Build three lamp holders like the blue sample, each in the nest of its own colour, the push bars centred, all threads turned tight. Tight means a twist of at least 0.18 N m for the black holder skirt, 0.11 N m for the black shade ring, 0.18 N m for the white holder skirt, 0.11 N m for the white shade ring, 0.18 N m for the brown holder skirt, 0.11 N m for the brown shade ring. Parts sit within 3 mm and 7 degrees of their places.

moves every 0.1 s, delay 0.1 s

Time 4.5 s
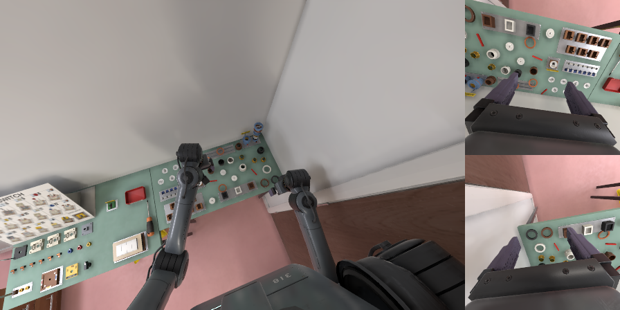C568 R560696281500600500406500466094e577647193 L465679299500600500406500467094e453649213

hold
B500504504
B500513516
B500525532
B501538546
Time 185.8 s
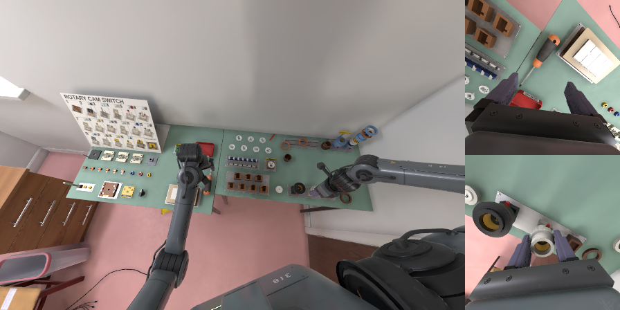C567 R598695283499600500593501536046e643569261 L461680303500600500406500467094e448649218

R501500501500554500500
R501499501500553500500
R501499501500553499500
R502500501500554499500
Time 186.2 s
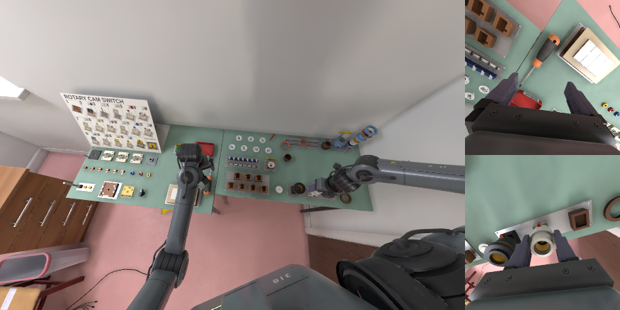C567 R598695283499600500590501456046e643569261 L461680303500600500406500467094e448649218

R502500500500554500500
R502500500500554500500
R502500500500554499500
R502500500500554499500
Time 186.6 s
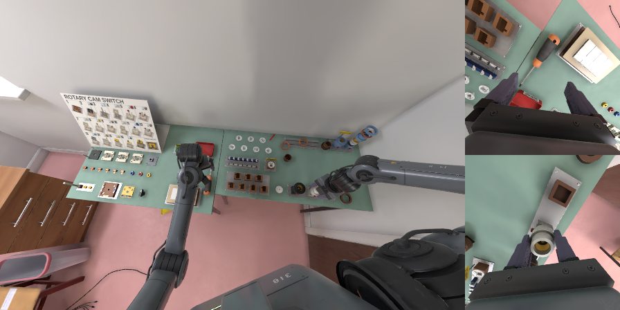C567 R598695284499600500529501404046e643569261 L461680304500600500406500467094e448649218

R502500500500553499500
R502500500500554499500
R501500499500554500500
R501500499500554500500
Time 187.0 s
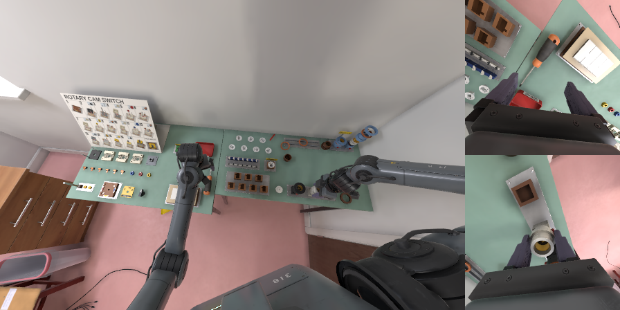C567 R598695284500600501450501413046e643569261 L461680304500600500406500467094e448649218

R501500500499554500500
R501500500499554500500
R501500499500553500500
R501500499500553500500
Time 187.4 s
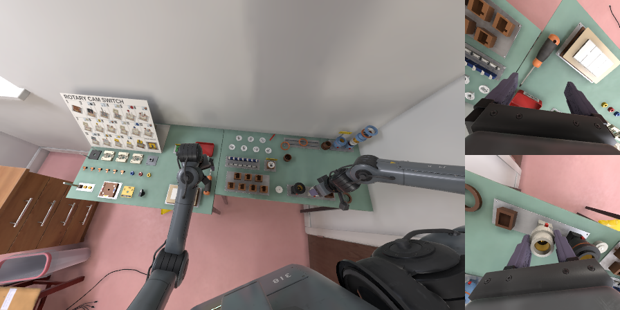C567 R598695284500600500403500477046e643569261 L461680304500600500406500467094e448649218

R501499500500554500500
R501499500500551500500
R501500500500535500500
R501500500500517500510
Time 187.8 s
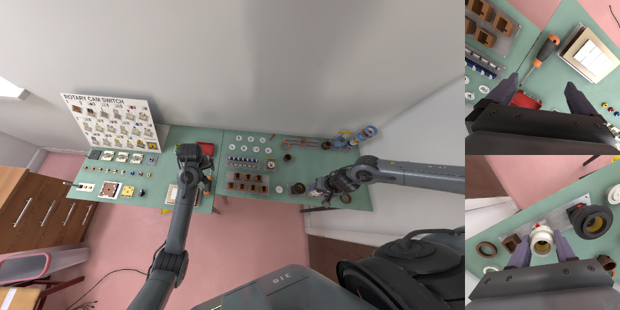C567 R598695284500600501414499551046e643569260 L461680304500600500406500467094e448649218

R501500500500507500507
hold
hold
R499500500500496499500
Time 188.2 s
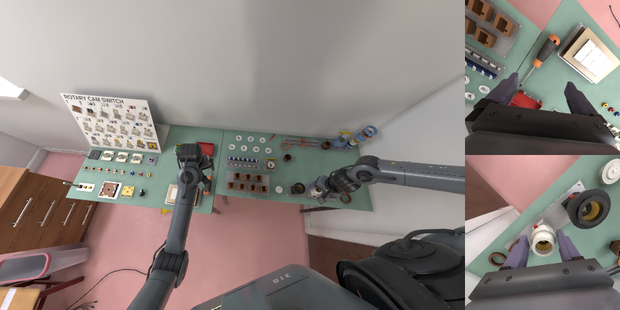C567 R599695284500600501419499559056e643569260 L461680304500600500406500467094e448649218

R499500500500477499500
R500500500500457500500
R500500500500448500500
R500499500500446500500
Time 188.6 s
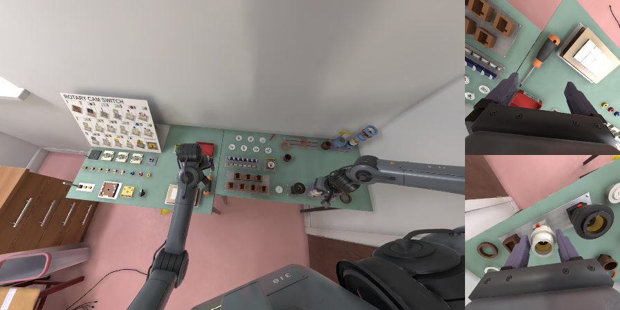C567 R598695284500600501402500519053e643569260 L461680304500600500406500467094e448649218

R500500500500446500500
R500500500500447499500
R500500500500447499500
R500500500500446500500e502502497
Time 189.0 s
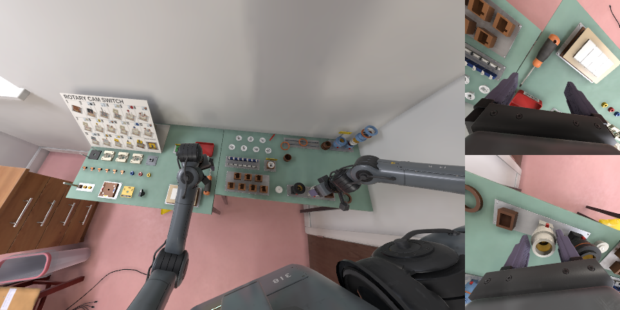C567 R601692284500600501419500442053e645566261 L463677305500600500405500468094e450646219

R500500500500446500500
R500500500500446500500
R500500499500447499500
R500500501500447499500
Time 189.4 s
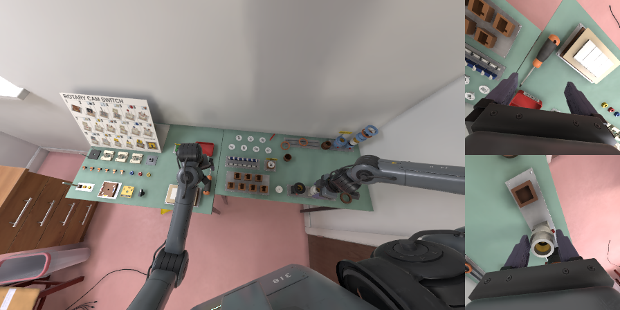C567 R598694283500600500478500403053e643569260 L461679303500600500406500467094e448649218

R500500500500446500500
R500500500500446500500
R500500500500447500500
R500500500500446500500
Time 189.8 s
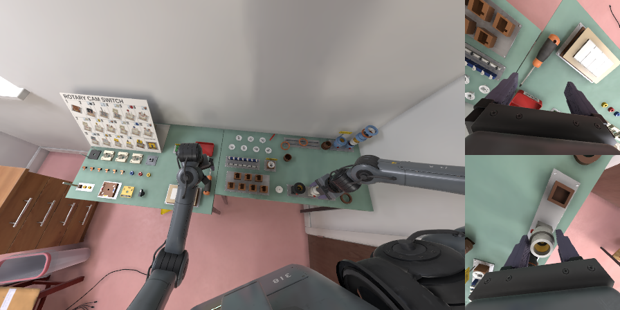C567 R601692284500600500563500423053e646566261 L463676305500600500405500468094e450646219

R500500500500446500500
R500500500500447500500
R500500500500447500500
R500500500500446500500
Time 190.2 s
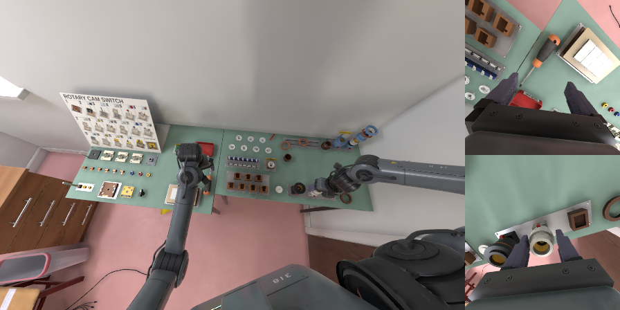C567 R601692284500600500600500493053e646566261 L463676305500600500405500468094e450646219

R500500500500446500500
R500500500501447500500
R500500500501447500500
R500500500500446499500
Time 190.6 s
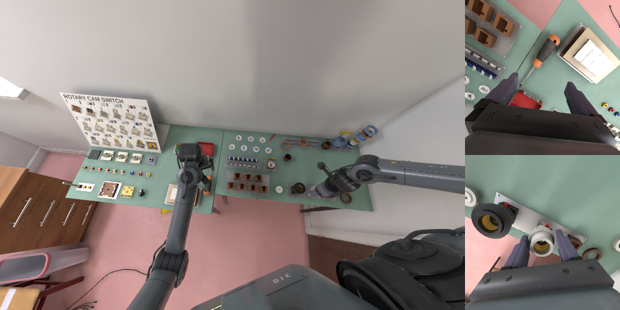C567 R601692284500600501573500568053e645566261 L463676305500600500405500468094e450646219

R500500500500446499500
R500500500500447500500
R500500500500447500500
R500500500500449500483
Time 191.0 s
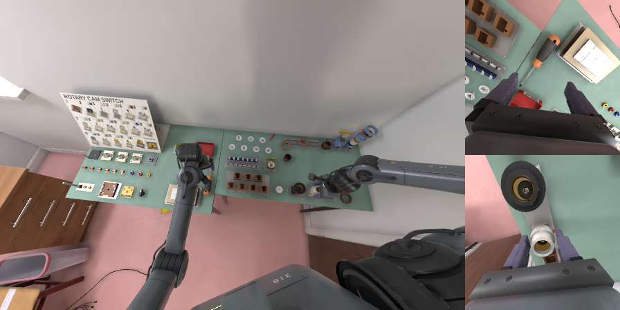C567 R601692284500600501501499600053e645566261 L463676305500600500405500468094e450646219

R500500500499465500500
R500500500500482500500
R500500500500493500500
hold
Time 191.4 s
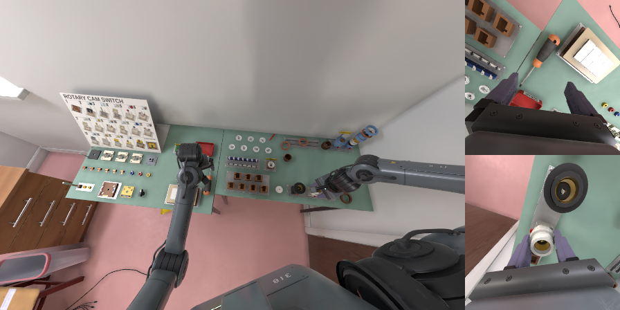C567 R598694284500600501456499590045e643568261 L461679304500600500406500467094e448649218

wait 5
R500500499
hold
hold
R500500499500523500500
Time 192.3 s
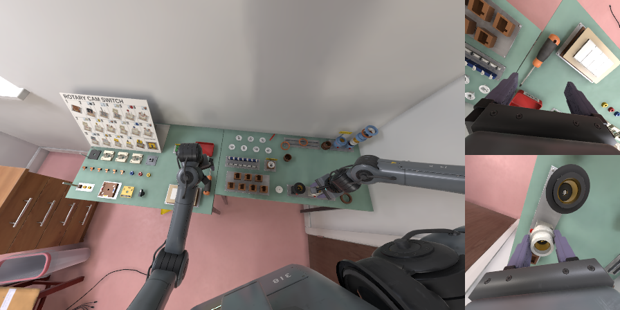C567 R601692284500600500457500590045e645566261 L463676305500600500405500468094e450646219

R500500499500545500500
R500501499500553500500
R500501499500554500500
R500500500500553501500
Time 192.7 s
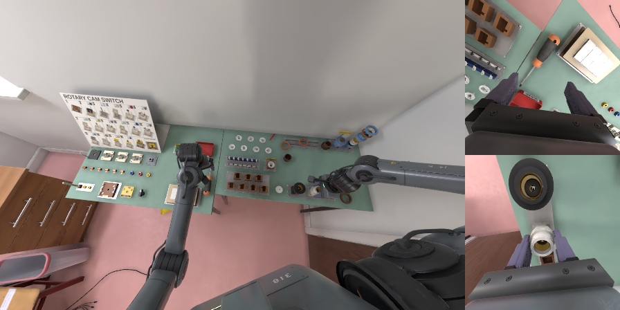C567 R601692284500600501520499598045e645566261 L463676305500600500405500468094e450646219

R500500500500553501500
R500500500500554500500
R500500500500554500500
R500500501500554500500
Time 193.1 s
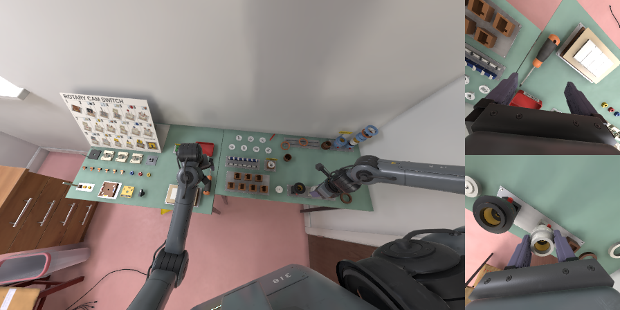C567 R598695283500600500590500544045e643568260 L461679304500600500406500467094e448649218

R501500501500553500500
R501500501500553500500
R501500501500554500500
R501500501500554499500
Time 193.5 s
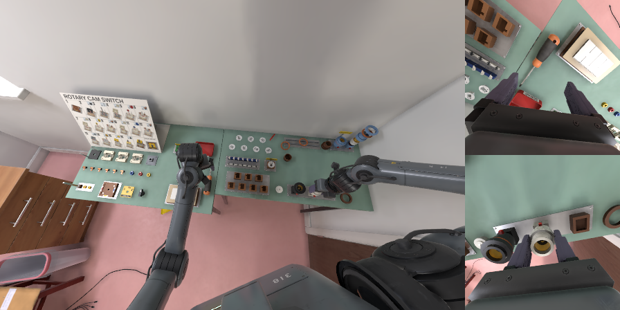C567 R598695283499600500594501465045e643568260 L461679303500600500406500467094e448649218

R502500501500554499500
R502500500500554499500
R502500500500553500500
R502500500500553499500
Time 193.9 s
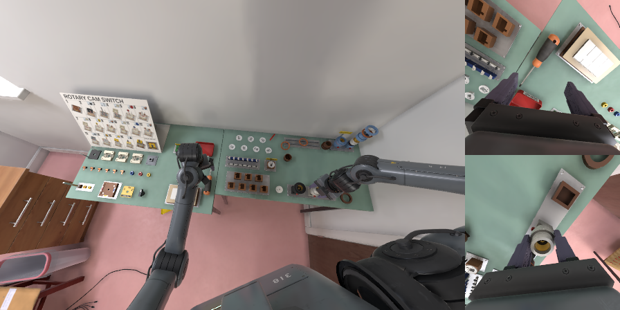C567 R598695283499600500539501408045e643569260 L461679304500600500406500467094e448649218

R502500500500554499500
R502500500500554499500
R502500499500554500500
R502500499500554500500
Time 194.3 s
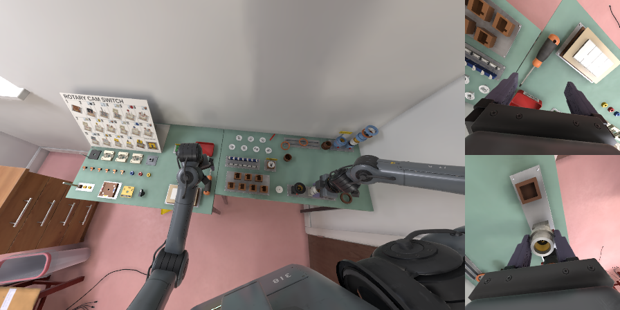C567 R598695284499600501459501409045e643569260 L461679304500600500406500467094e448649218

R502500499499553500500
R502500499499553500500
R502500499499554500500
R501500499499554499500
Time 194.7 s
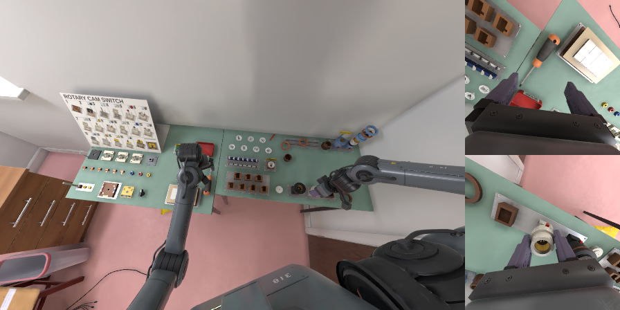C567 R601692284499600501405499468045e646566261 L463676305500600500405500468094e450646219

R501500498499553499500
R501500498500553500500
R501500498500551500500
R501500499499535500500
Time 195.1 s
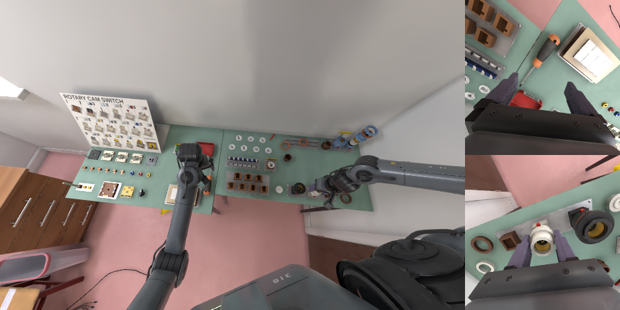C567 R601692284500600501411500545045e646566261 L463676305500600500405500468094e450646219

R500500499499518500510
R500500499500507500508
hold
hold
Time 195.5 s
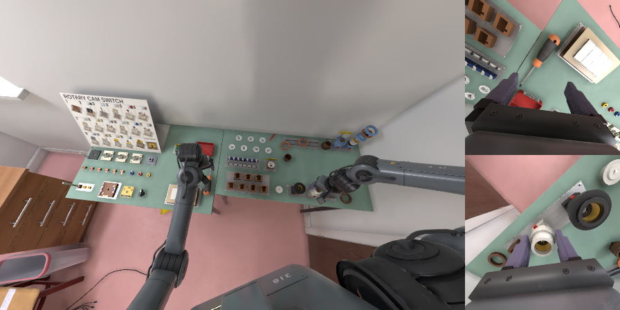C567 R601692284500600501419500559053e646566261 L463676305500600500405500468094e450646219

R500500500500496500500
R500500500500478500500
R500500500500459500500
R500500500500451500500
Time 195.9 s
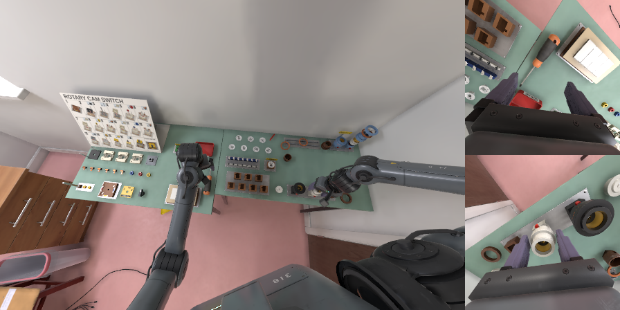C567 R598695283500600500404500530053e643569260 L461679304500600500406500467094e448649218

R500500500500450500500
R500500500500449500500
R500500501500449499500
R500500501500449499500
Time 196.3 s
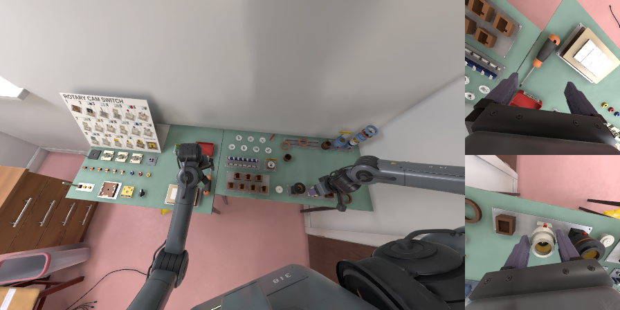C567 R598695283500600500411500455053e643569260 L461679304500600500406500467094e448649218

R500500500500449500500
R500500499500449500500
R500500500500449500500
R500500500500449500500
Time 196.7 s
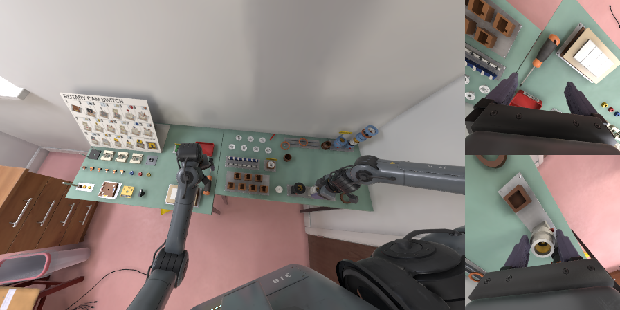C567 R598695283500600500459500409053e643569260 L461679304500600500406500467094e448649218

R500500500500449500500
R500500500500449500500
R500500500500452500483
R500500500500467499500
